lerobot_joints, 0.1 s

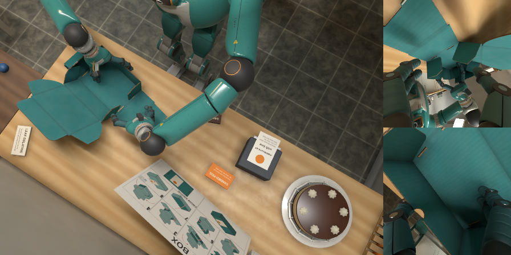R joints 75 43 -63 99 -95 79 -67, 442 -37 36, -4 27 -96, 71 -67 -22, 118, tips 0 -68 146, 12 67 147, -12 68 146. L joints 94 52 -97 61 -26 73 -38, 539 136 99, -21 -67 -71, 72 -60 35, 101, tips 0 60 145, 12 -59 147, -12 -58 147. Torso joints 479. Base. Camera 636 466 1105, -17 -13 -98, -57 82 -1
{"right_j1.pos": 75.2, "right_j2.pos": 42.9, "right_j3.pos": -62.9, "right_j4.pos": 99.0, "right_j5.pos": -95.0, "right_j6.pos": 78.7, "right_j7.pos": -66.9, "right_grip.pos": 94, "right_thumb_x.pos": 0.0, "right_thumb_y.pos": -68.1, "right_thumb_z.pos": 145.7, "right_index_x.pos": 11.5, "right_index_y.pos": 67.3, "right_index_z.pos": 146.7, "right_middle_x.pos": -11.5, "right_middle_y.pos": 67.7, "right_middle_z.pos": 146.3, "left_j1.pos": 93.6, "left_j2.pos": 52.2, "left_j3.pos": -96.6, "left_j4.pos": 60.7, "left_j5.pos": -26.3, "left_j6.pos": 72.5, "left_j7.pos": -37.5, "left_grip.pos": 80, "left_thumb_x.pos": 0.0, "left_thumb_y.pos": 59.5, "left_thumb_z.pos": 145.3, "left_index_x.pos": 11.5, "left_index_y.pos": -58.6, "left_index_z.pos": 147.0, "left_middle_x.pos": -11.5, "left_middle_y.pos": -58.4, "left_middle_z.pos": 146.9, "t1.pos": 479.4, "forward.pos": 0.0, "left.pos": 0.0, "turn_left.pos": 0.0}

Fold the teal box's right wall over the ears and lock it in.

{"right_j1.pos": 74.1, "right_j2.pos": 42.9, "right_j3.pos": -62.6, "right_j4.pos": 97.9, "right_j5.pos": -93.8, "right_j6.pos": 78.0, "right_j7.pos": -68.5, "right_grip.pos": 82, "right_thumb_x.pos": 0.0, "right_thumb_y.pos": -65.6, "right_thumb_z.pos": 146.3, "right_index_x.pos": 11.5, "right_index_y.pos": 67.1, "right_index_z.pos": 146.5, "right_middle_x.pos": -11.5, "right_middle_y.pos": 63.6, "right_middle_z.pos": 148.3, "left_j1.pos": 93.5, "left_j2.pos": 48.8, "left_j3.pos": -98.2, "left_j4.pos": 54.9, "left_j5.pos": -25.0, "left_j6.pos": 75.2, "left_j7.pos": -30.5, "left_grip.pos": 88, "left_thumb_x.pos": 0.0, "left_thumb_y.pos": 65.0, "left_thumb_z.pos": 145.8, "left_index_x.pos": 11.5, "left_index_y.pos": -63.6, "left_index_z.pos": 147.0, "left_middle_x.pos": -11.5, "left_middle_y.pos": -63.3, "left_middle_z.pos": 146.9, "t1.pos": 478.7, "forward.pos": 0.0, "left.pos": 0.0, "turn_left.pos": 0.0}
